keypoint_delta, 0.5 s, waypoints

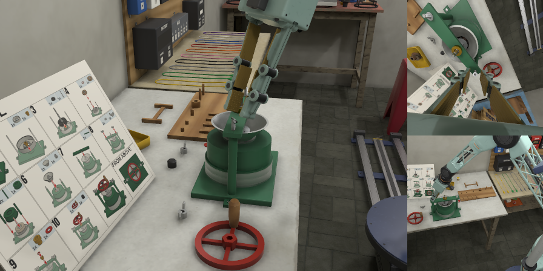R 73 306 796, -32 91 -24, 60 0 -80, 34. Camera 517, 0 43 90, 100 1 0

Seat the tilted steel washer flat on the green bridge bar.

R495517496499499499499499499
